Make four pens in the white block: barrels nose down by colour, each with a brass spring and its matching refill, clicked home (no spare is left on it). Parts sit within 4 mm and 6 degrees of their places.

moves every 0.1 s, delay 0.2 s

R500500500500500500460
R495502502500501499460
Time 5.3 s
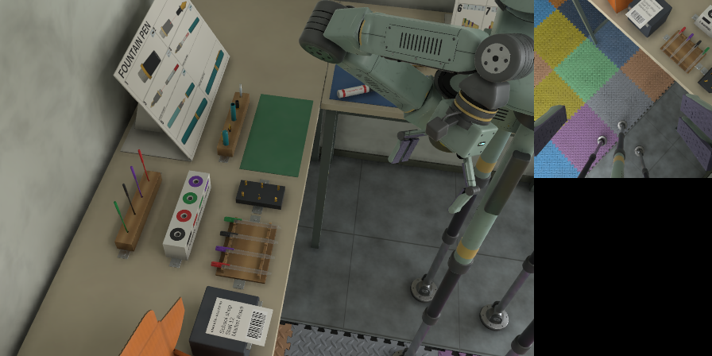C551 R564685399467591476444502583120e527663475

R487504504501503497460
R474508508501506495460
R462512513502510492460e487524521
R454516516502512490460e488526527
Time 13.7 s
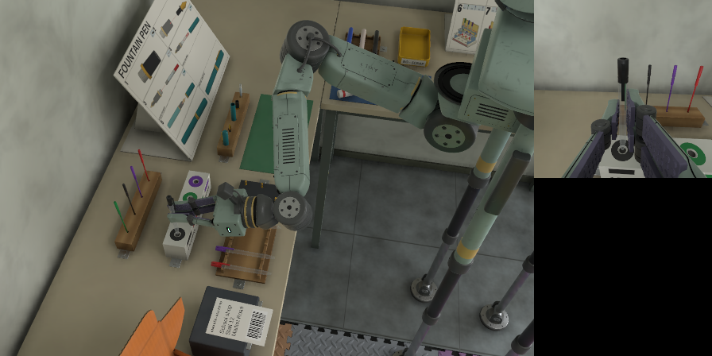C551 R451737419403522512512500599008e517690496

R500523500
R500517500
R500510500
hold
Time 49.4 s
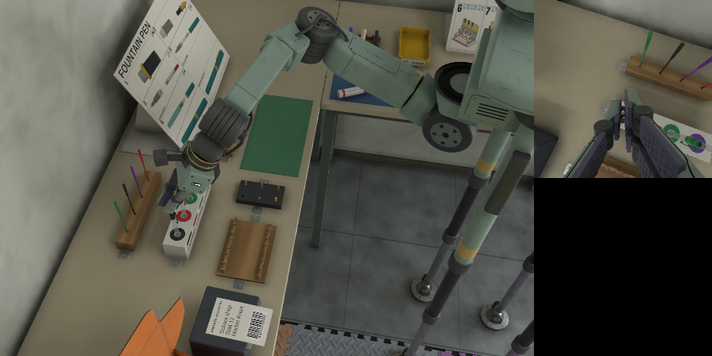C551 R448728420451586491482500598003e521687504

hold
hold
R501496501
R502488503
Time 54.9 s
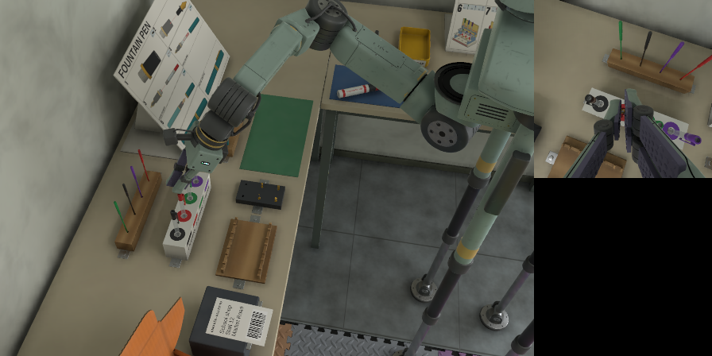C551 R452727432451587491482500598003e526686515

hold
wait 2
R500500500500500500510
R500500500500500500508
hold
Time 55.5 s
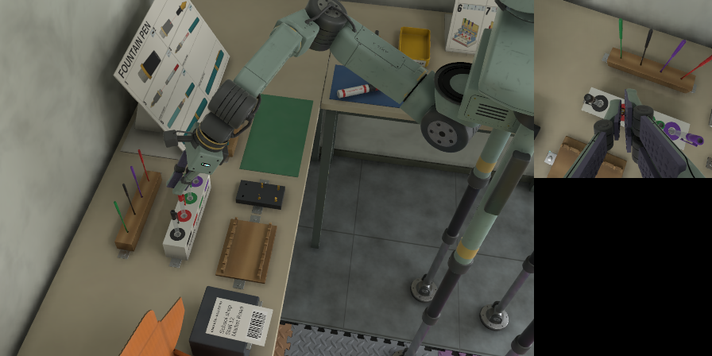C551 R452728432451587491482500598003e526687515

hold
R502496501
R504489502
R514493507
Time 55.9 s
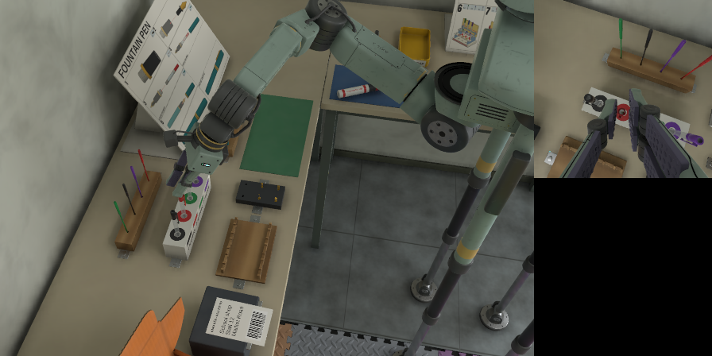C551 R452728432451587491482500598014e526687515

R529509513
R539523518
R542528520e520512531
R542529519
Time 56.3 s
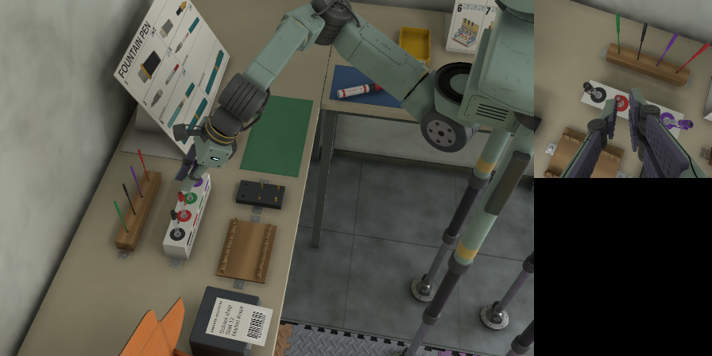C551 R458727435451586491482500598014e530686520

R542530519
R541530519
R541531519
R536532517
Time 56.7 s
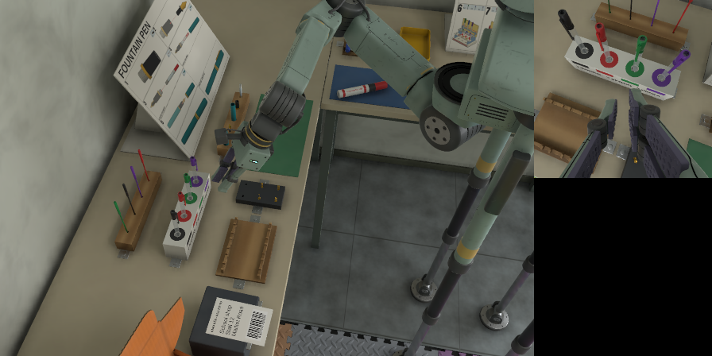C551 R476739444450586491482500598014e539690533

R527532512
R517529507
R507520503
R502512501
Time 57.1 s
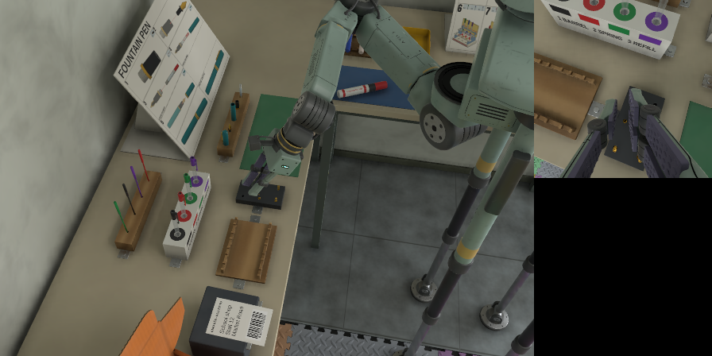C551 R491753451450586491482500598014e548696543

hold
hold
hold
R499500500500501500500
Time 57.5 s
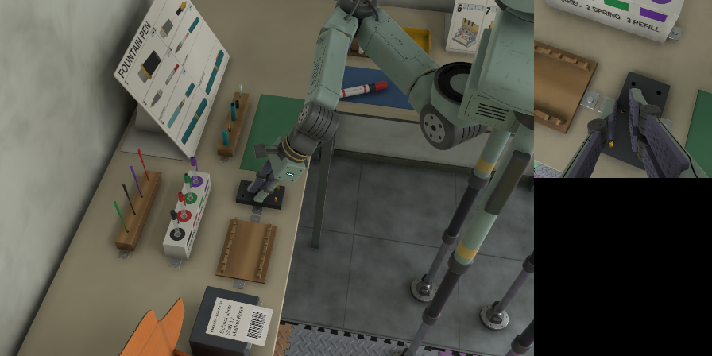C551 R493759452451586491482500598014e548699544

R499500501500501500486
hold
hold
hold
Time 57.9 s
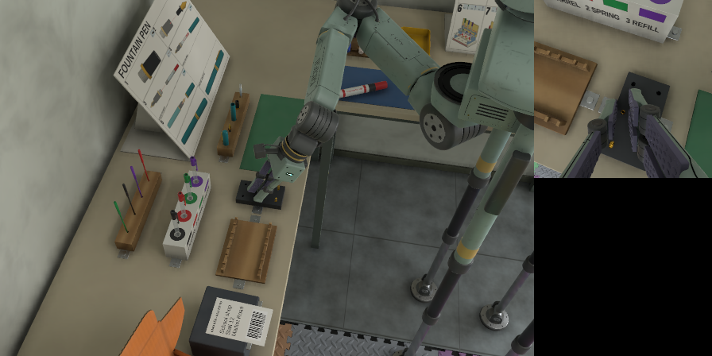C551 R493759452451587491483500598012e548699544

hold
hold
R500499500
R500492500
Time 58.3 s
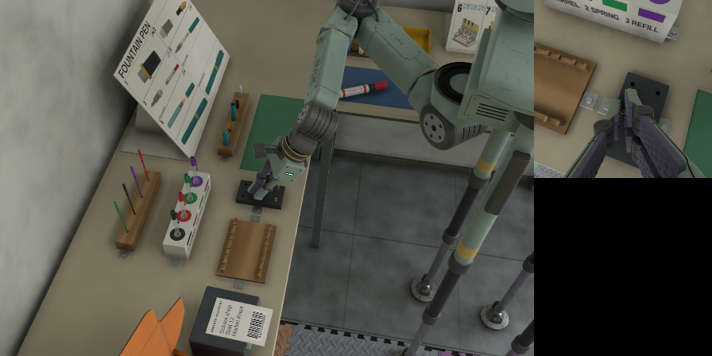C551 R493759452451587491483500598004e548699544

R498482500
R492469499
R485460497
R476458495
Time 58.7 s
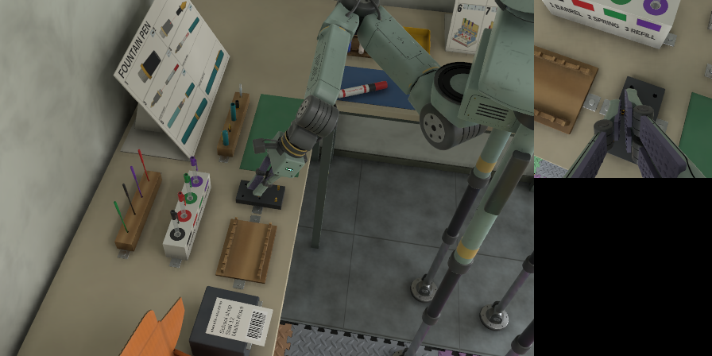C551 R492753452451587491483500599004e549697544

R468462494
R464465493
R463466493
R461468494
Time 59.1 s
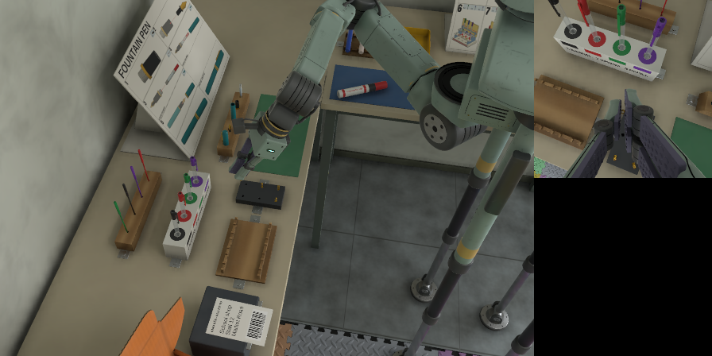C551 R481736449451587491483500598004e546690539

R459472493
R458482493
R461494493
R472504495
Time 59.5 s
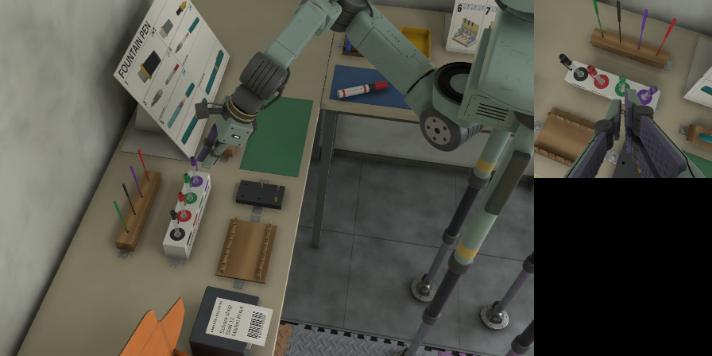C551 R464723446451587491483500598004e539685530

R485509498
R495507500
R499503500
hold
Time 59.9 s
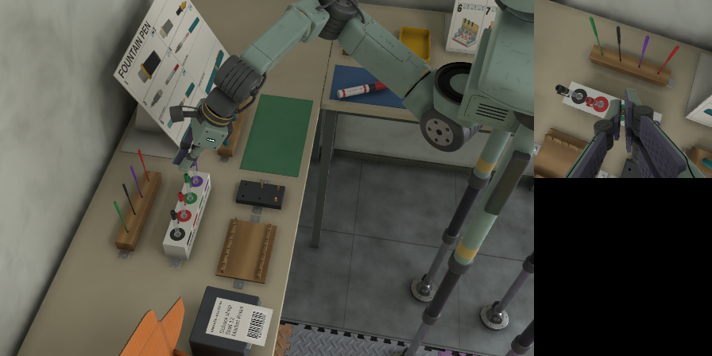C551 R454724444451587491483500598003e533686524

hold
R501504500
R501507500500499500500
R500508500
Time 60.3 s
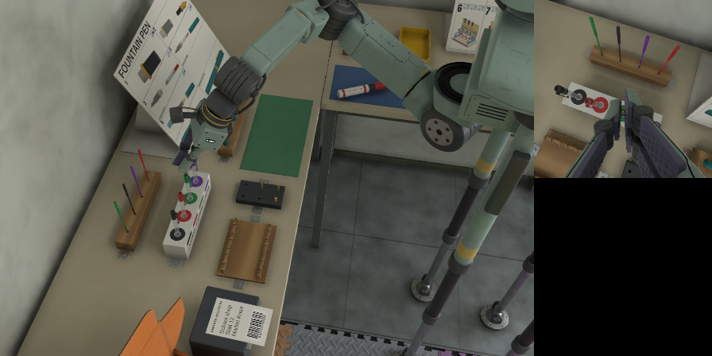C551 R454725444451587491483500598003e533686524

R499506500
R500504500
hold
hold
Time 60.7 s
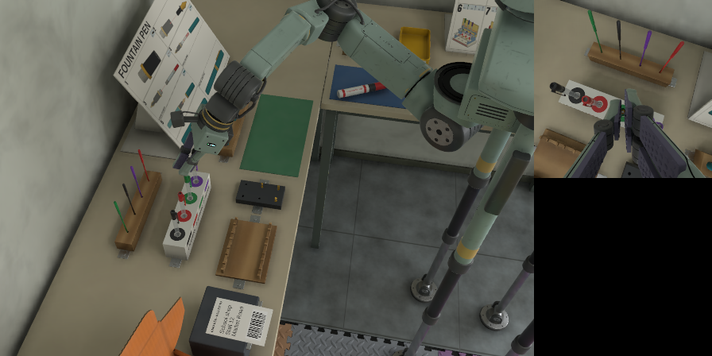C551 R454728444451587491482500598003e533688525

hold
R500500499500500500510
R500500499500500500508
R500500500
hold
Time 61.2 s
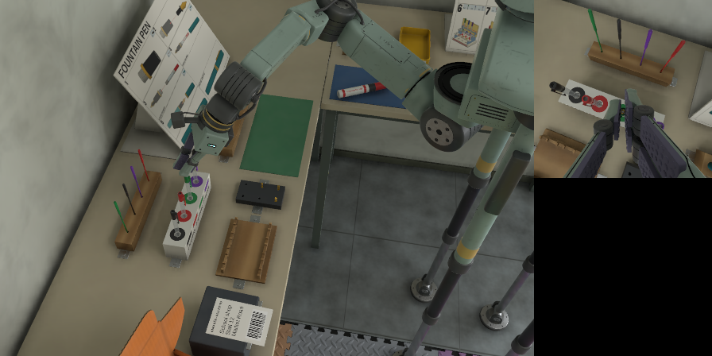C551 R454728444451587491482500598007e533688525

R501495501
R504488502
R514493505500501500500
R529510511500502500500
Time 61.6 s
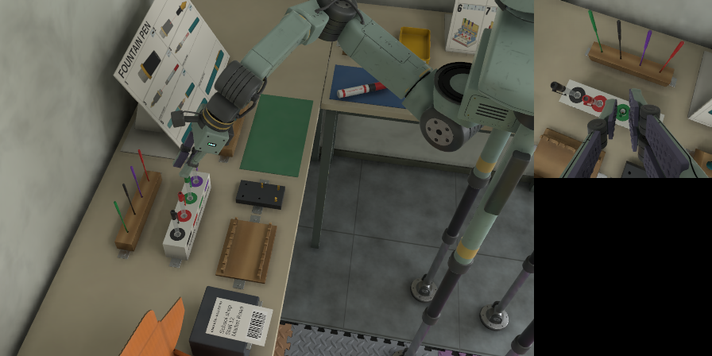C551 R454727444451587491482500598014e533688525

R539523515500503500500
R541527516
R542529516500502499500
R541529516500503499500e523513524
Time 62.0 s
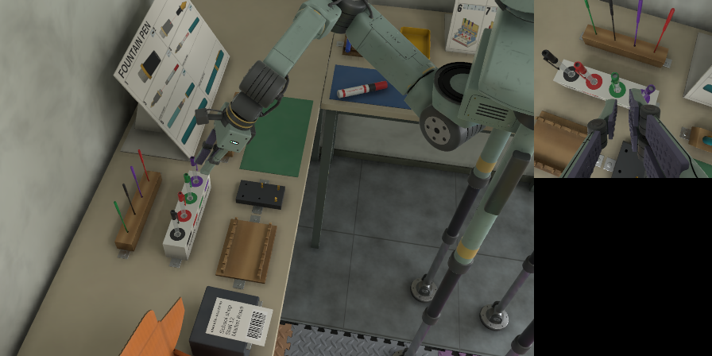C551 R467732449450586492485500599014e539687532

R541530516
R541531515500502499500
R535532513
R526532510500501499500
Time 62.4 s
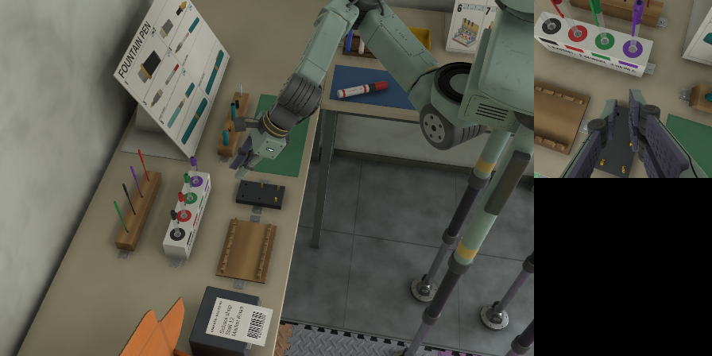C551 R485744457450586494488500599014e550692543

R516528506
R506519502
R501512500501501500500
R500505500
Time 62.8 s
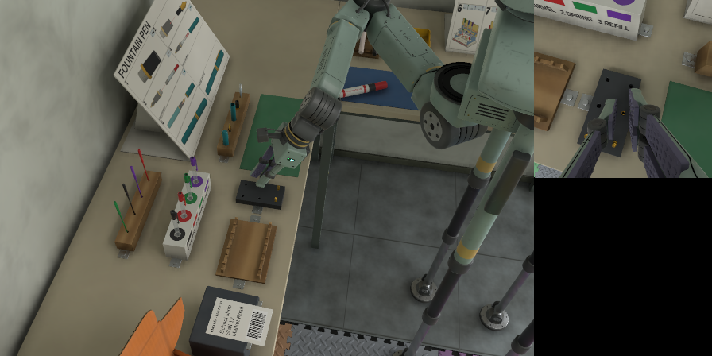C551 R495757460450586494489501599014e556698548

hold
hold
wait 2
R500500500500499499486
hold
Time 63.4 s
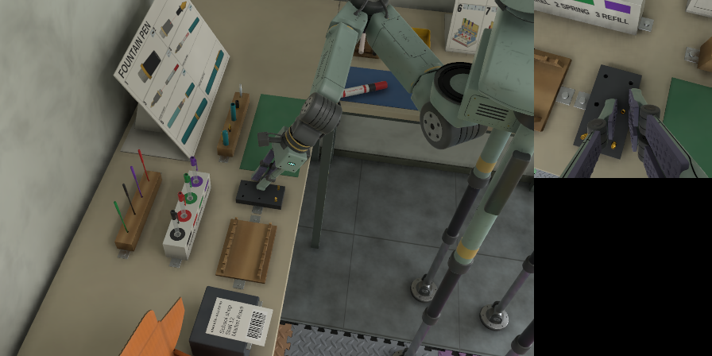C551 R495759460450586495490500600014e556699548

hold
hold
hold
hold
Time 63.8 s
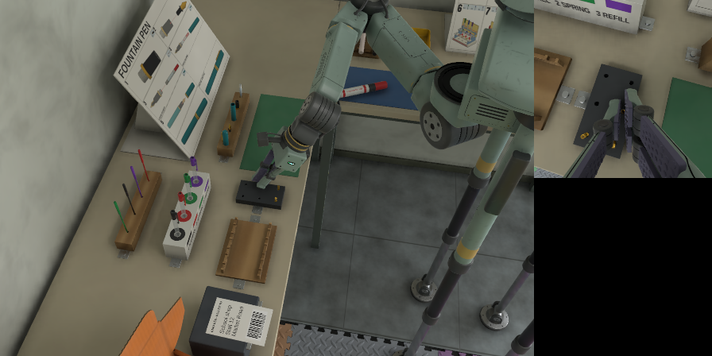C551 R495759460451587495489500599004e556699548

R499498500
R499492500
R499483500
R493470500
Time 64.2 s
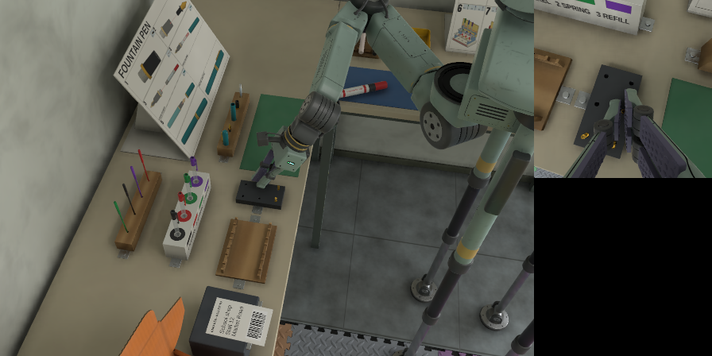C551 R494758460451587495489500599004e556699548

R486460499
R476459498
R469462497
R465465496
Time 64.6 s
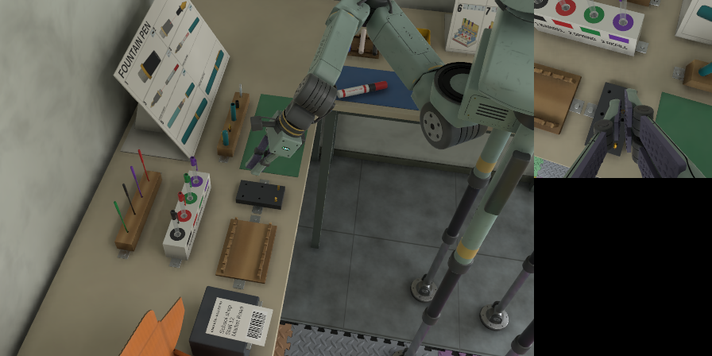C551 R490744460451587495489500599004e556694547

R463464497
R461467497
R460472496
R459483496
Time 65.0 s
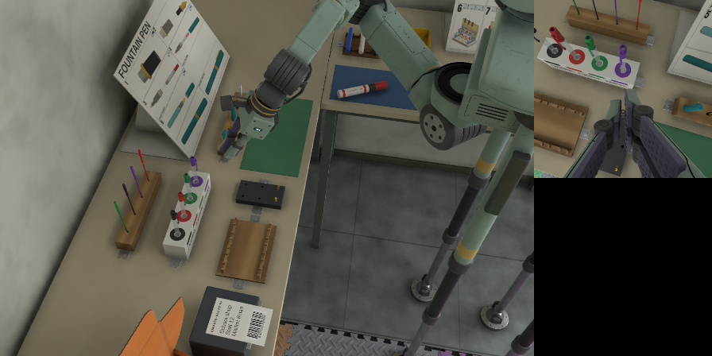C551 R475728458451587495489500599004e550687541

R460494497500501502500
R472504498
R486509499500500501500
R495507500
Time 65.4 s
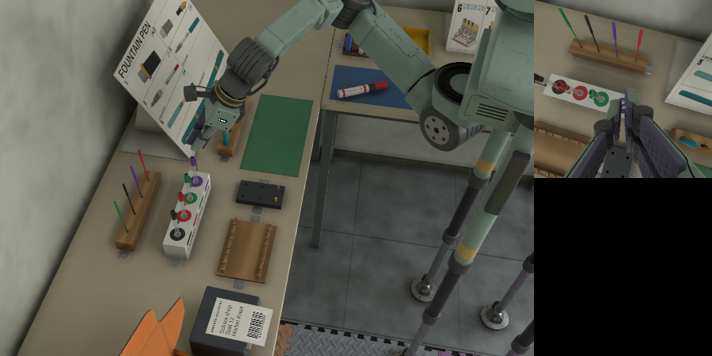C551 R458722457451587495490500599004e541685532

hold
hold
hold
R501504500
R501507500
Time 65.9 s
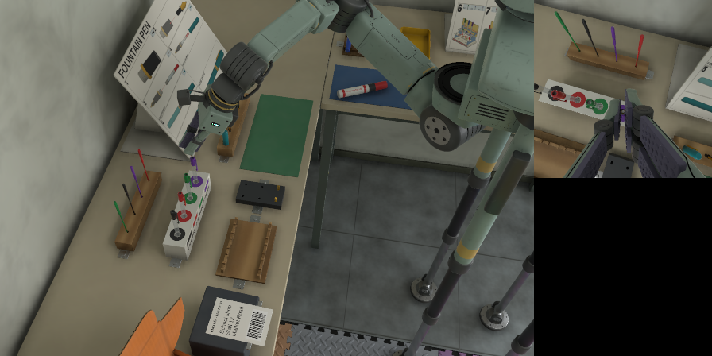C551 R456725456450587495490500599004e539686531

R500508500
R500507500
hold
hold
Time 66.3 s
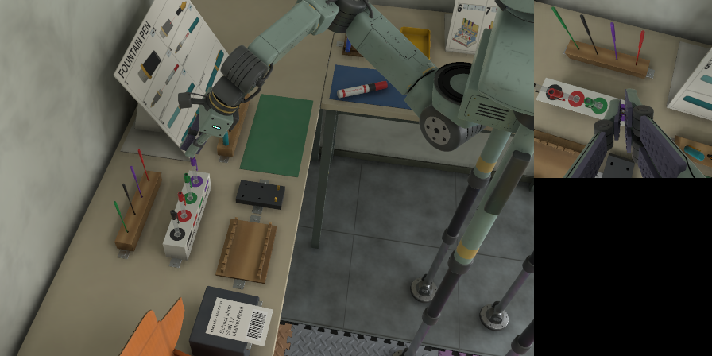C551 R456727456450587495490500599004e539687532

hold
R500500500500500500510
R500500500500500500508
hold
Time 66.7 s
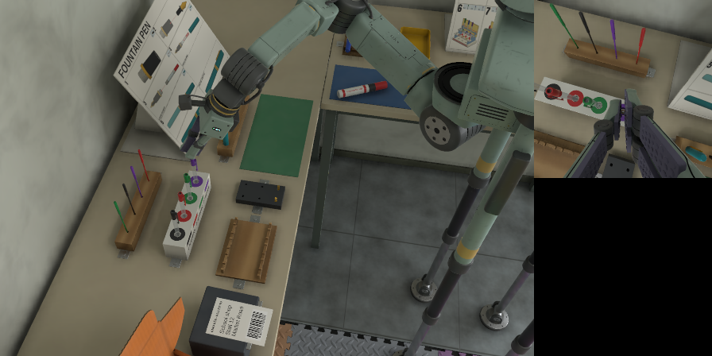C551 R456728456450587495490500599004e539687532

hold
R499496500
R498487500
R490482494
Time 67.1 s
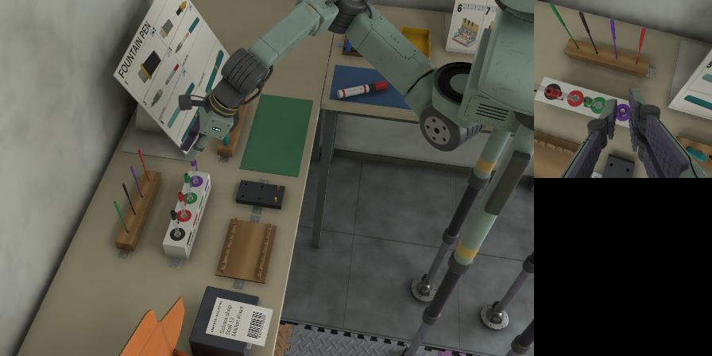C551 R456728456450587495490500599014e539687532

R476483486500499501500
R463490479
R457498477501498501500
R455504475501498502500
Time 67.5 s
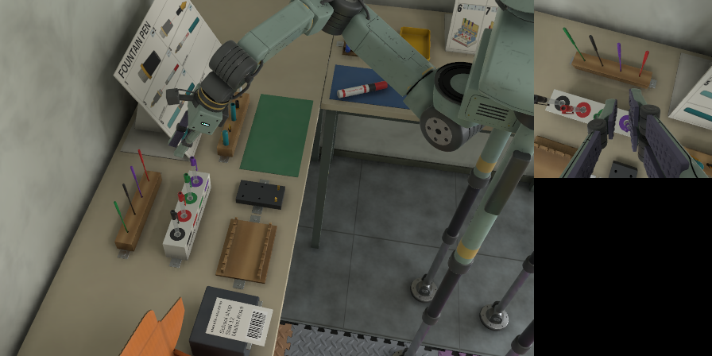C551 R449721452450586494489500599014e536685527

R454507474
R457511477500499502500
R464517480
R475519487
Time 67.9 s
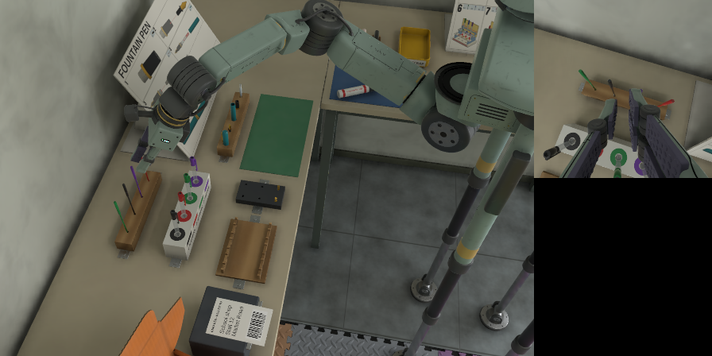C551 R430723441449586494487499599014e524687511

R487516493
R495511498
R499505500
hold
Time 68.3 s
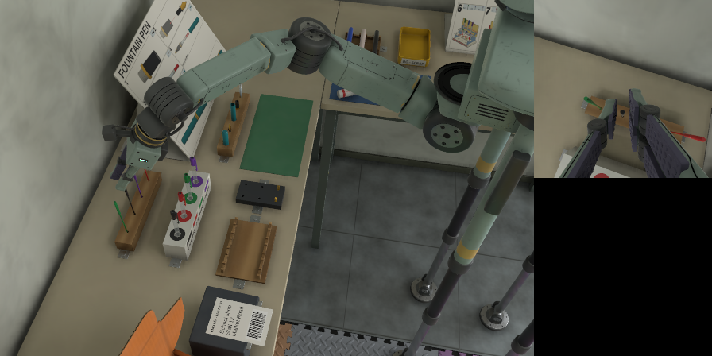C551 R421730436449586494486499599014e518692501

hold
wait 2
R501500500500499501486
hold
R500500500500500500500
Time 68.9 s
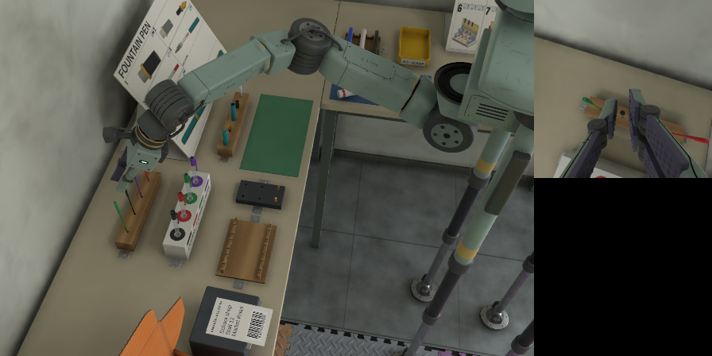C551 R421730436448585494486499599014e518692501

hold
hold
hold
R500498500
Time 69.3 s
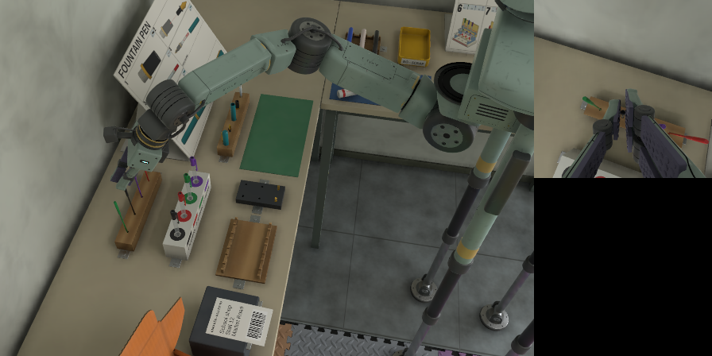C551 R421730436448585494486499599005e518692502

R500491500
R500480500
R500466499
R501454498
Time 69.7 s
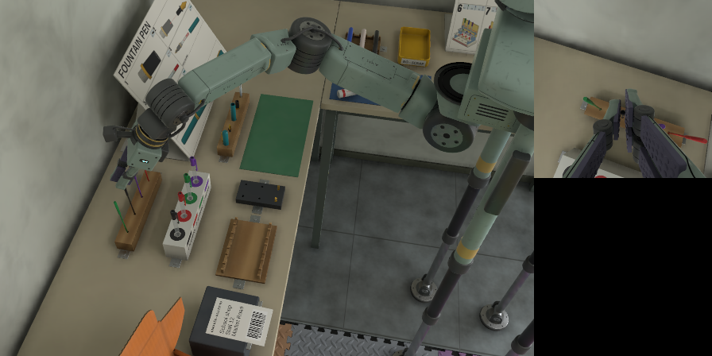C551 R421729436448585493486499599005e518692501

R505449496
R511449492500499501500e503485489
R520453488500498501500e502491494
R528460483500497501500e501496498
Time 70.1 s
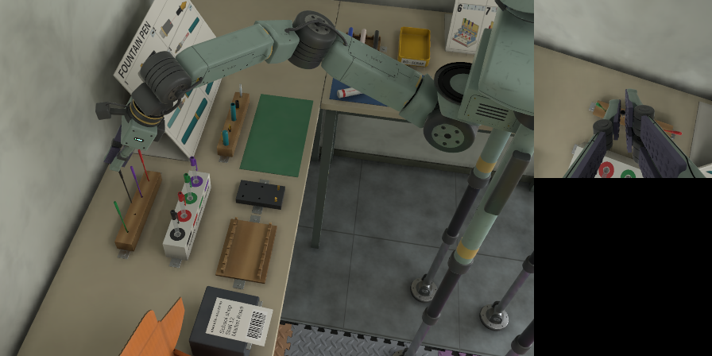C551 R422711435448585493485499599005e519684497

R535469479500497502500e503495503
R541479476499497502500e506493507
R542493476499498501500e506495509
R539504478500498500500
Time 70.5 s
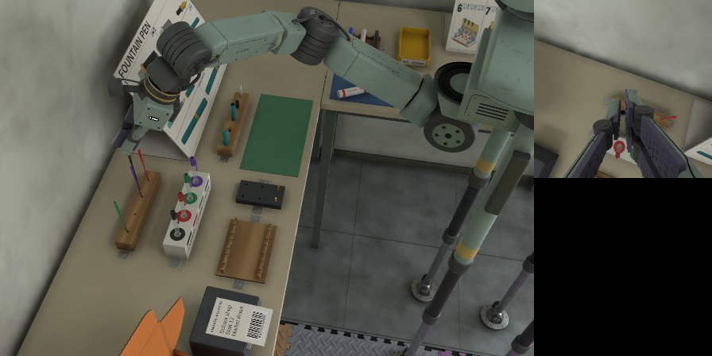C551 R433693429446584491482499598005e520681496

R526511484
R512513493
R504510498
hold
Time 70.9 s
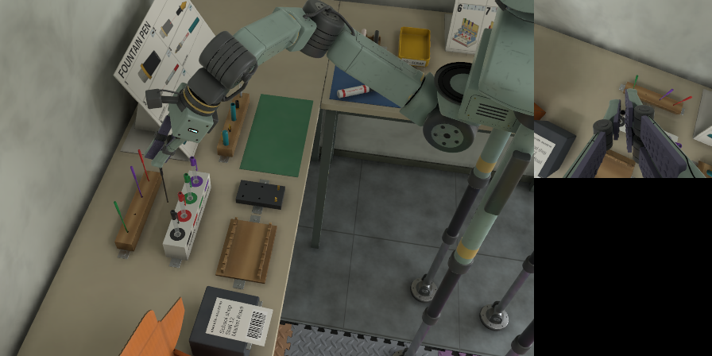C551 R449693420445583489479499598005e522679499

hold
hold
R499505500
R499511500500500500509
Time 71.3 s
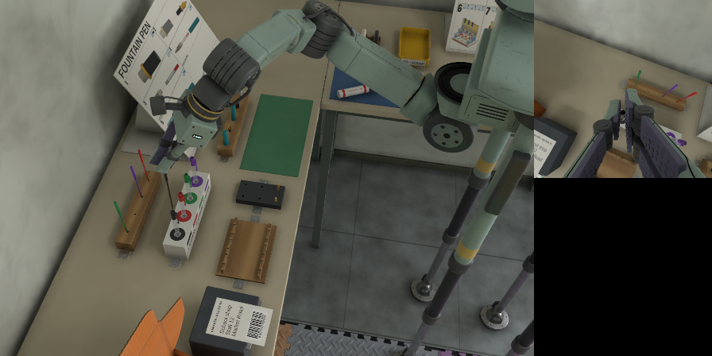C551 R450695420445583489479499598005e522680500

R499518500
R499523500
R499531500
R500537500
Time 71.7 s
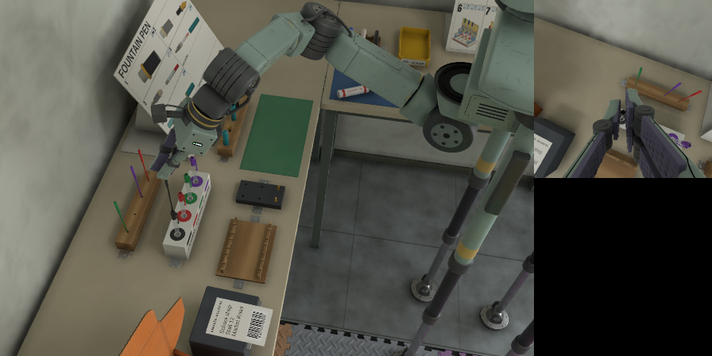C551 R450701420445583489479499598006e522682501

R500538500
R500536500
R500532500
R500526500
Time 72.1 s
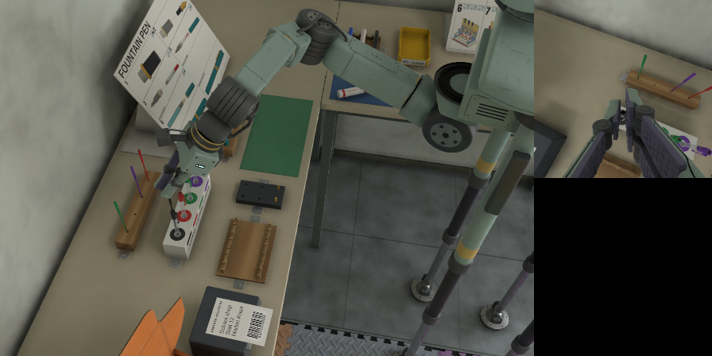C551 R450716420445583489479499598006e520689505

R500522500
R500518500499500500490
R500514500
R500510500500500500500
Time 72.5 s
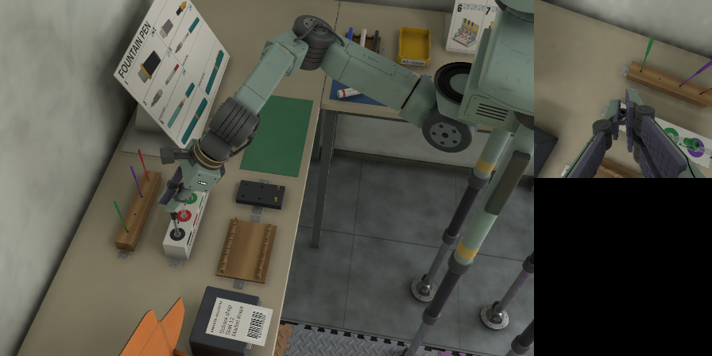C551 R450727419445583489479499598006e519694507

R500507500
hold
R499503500
R499499500500500498500
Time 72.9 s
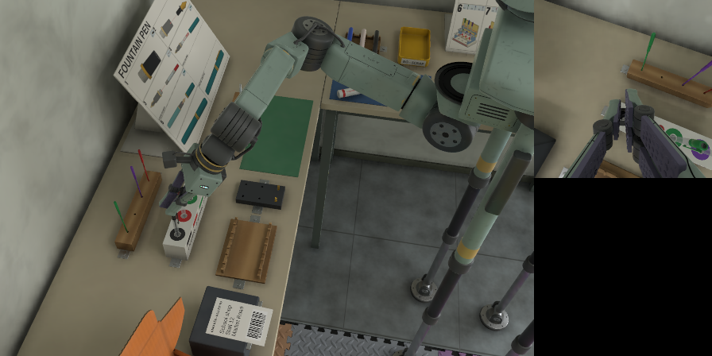C551 R450729420444582488479500598005e519696508

R499496499
R499493499
R500494500501500499500
hold
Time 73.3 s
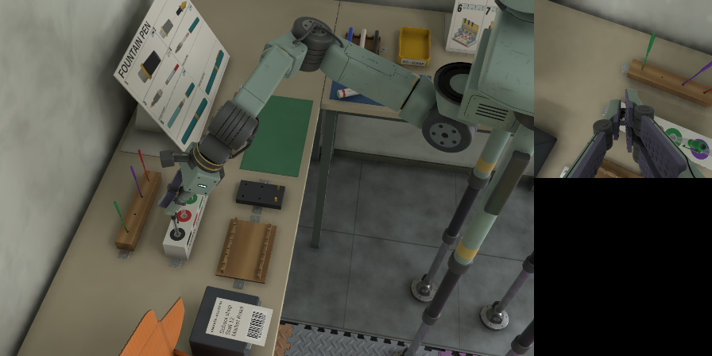C551 R449728419446583488479500598005e519695507

R500500500500500500500
hold
hold
R500503500
R500507500500500500510
